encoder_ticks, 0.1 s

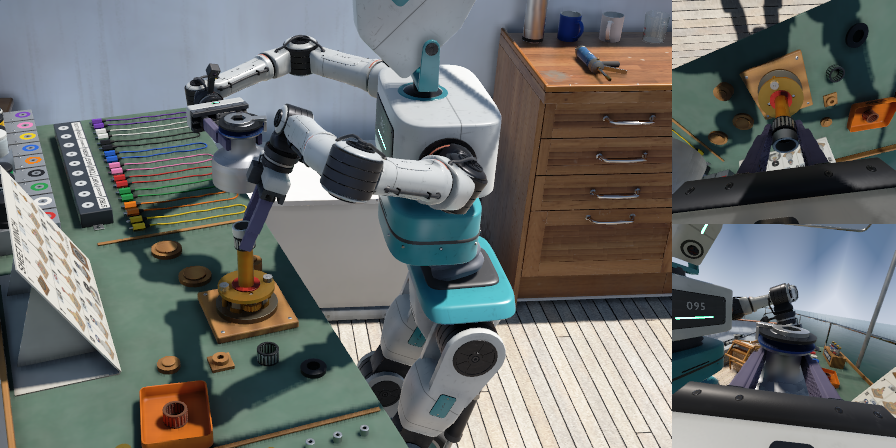R joints 92 46 -98 84 3 73 -96, 433 -44 308, -35 94 -2, 94 35 0, 58. L joints 120 39 -105 124 -91 80 -93, 436 140 182, 38 4 -92, -6 100 2, 42. Torso joints 363. Base. Camera 460 1716 1116, -11 -86 -50, -99 12 2
3100,2575,930,3007,2083,2877,954,58,3413,2490,849,3459,1013,2960,992,42,363,0,0,2048

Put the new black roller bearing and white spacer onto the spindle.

3102,2578,932,3012,2087,2875,955,48,3356,2487,800,3484,928,2910,1036,32,363,0,0,2048
